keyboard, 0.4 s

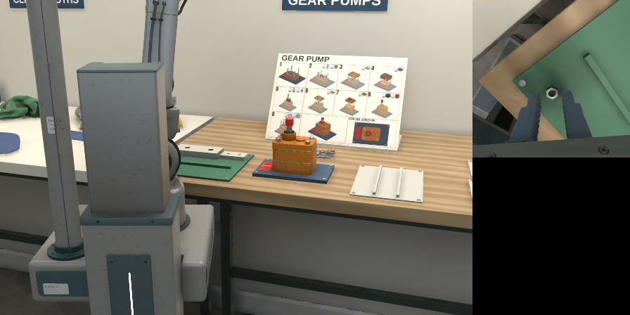R -213 466 1419, 1 100 0, 77 -1 63, 23. Camera 492, 0 31 95, 100 1 0

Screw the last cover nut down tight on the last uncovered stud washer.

> f10 w1
